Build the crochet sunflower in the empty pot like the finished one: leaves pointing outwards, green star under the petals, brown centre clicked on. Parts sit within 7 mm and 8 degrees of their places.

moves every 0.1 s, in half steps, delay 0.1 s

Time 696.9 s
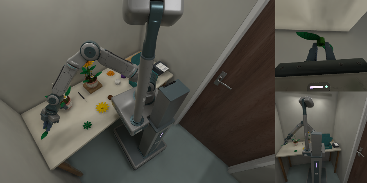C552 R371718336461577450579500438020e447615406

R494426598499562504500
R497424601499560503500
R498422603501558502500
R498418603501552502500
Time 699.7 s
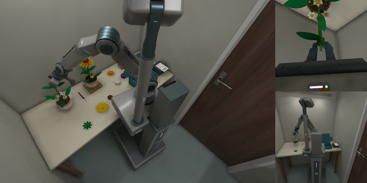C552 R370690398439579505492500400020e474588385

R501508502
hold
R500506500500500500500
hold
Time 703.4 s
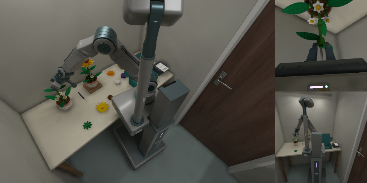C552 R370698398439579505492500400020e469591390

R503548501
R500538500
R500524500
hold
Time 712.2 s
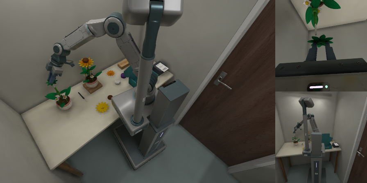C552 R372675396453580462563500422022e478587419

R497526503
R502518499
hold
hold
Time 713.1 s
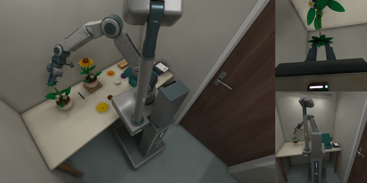C552 R370680397454579460565500424022e474590422

R500510500
R500510500
hold
hold
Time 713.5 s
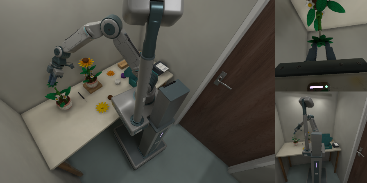C552 R370682397454579460565500424022e473591422

hold
R502518499
R502536499
R501544502
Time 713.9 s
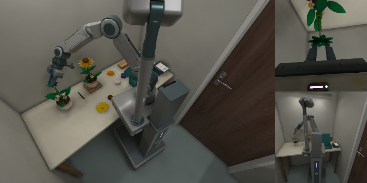C552 R370684396454579460565500424022e473591423

R501538502
R500526500
R500514500
R501514502500500500500
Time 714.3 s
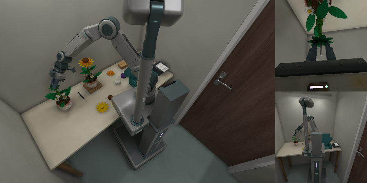C552 R370691396453579460565500424022e470594425

hold
R500514500
hold
hold
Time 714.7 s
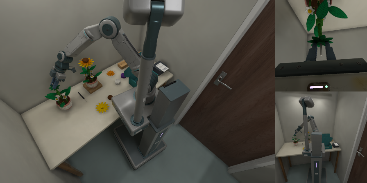C552 R370691397453578459565500424022e470594426

hold
hold
hold
hold
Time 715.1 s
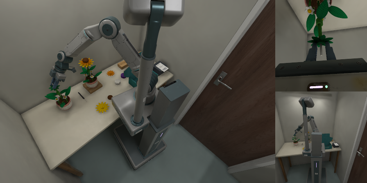C552 R370691397453578459565500424022e470595426

hold
hold
hold
hold
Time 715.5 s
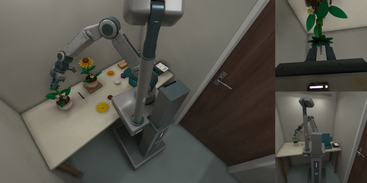C552 R370691397453578459565500424022e470595426

hold
hold
R500514500501500497512
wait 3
R505500502
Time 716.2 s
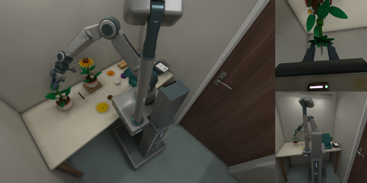C552 R370691397453578459565500424032e470595426

R512480511
R516460516
R521448516
R537466514500494500500
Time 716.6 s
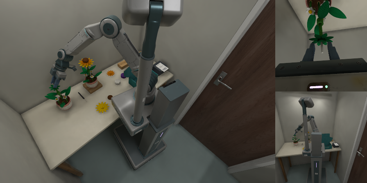C552 R372687398453579460565500424034e473592425

R561500510500486500500
R584532504502482499500
R597556498501480497500
R603570491501478497500
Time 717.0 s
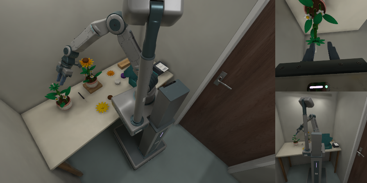C552 R385686401457579457571501430034e481587428

R603576491501476497500
R603576491503476497500
R601578492503478497500e509526561
R600580494501478497500e506536572
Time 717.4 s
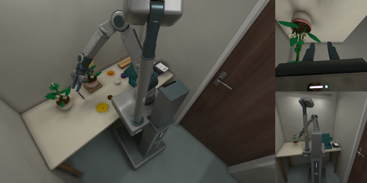C552 R407702399466580451582500443034e485589437

R598582501500480500500e504548577
R595584505498482501500
R593586505498482501500
R586584508497484499500
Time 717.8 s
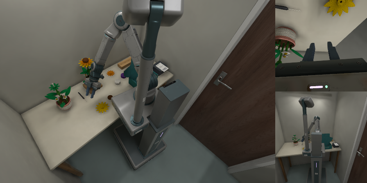C552 R428719398473580447590501456034e487599454

R576580505496484499500
R558568503498486501500
R536554500498490501500
R517540494
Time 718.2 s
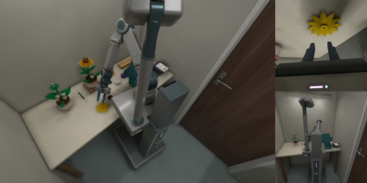C552 R444736399479579442594500466034e488616470

R506530492
R500520494
hold
hold
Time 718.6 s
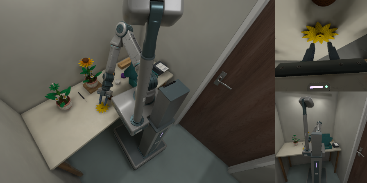C552 R446743398480579441595500468034e485624474

R500500500
hold
R499508496
R495520491500498500500
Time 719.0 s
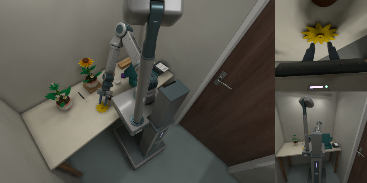C552 R446743398480579442595500468034e485625474

R493532487
R495534487
R497526491
R498512494
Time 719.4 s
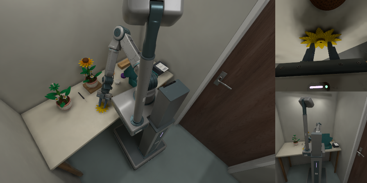C552 R445750395481579441595500469034e481632475

R499504498
hold
hold
R500502500500500500481
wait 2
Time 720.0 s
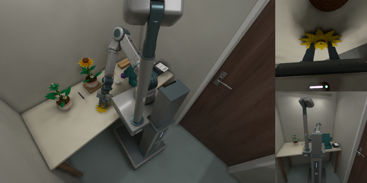C552 R444750395481578441595500469032e481633476

hold
R500490500
R499468498502500499491
R490442497502502499500
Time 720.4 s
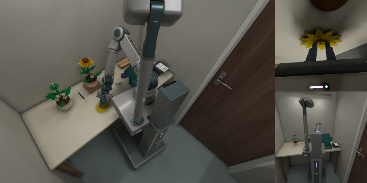C552 R444750395481579441595500469022e481632475

R473426495500506500500
R452416491500508500500
R434406487500508500500
R423400485500508500500
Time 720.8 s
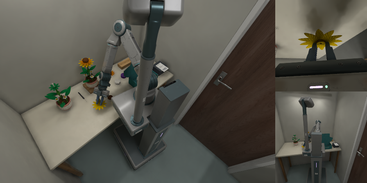C552 R439735394479579443594500466022e482616467

R418400484500510500500
R419402486500514500500
R419402488500516500500
R420400490500520500500
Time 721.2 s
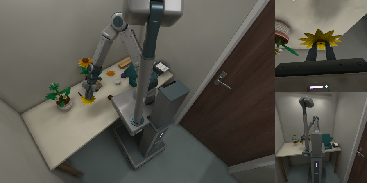C552 R422714391475580445591500458022e483595446

R419400493500526500500
R420400496501532502500
R417400500503540501500
R411406506500544500500
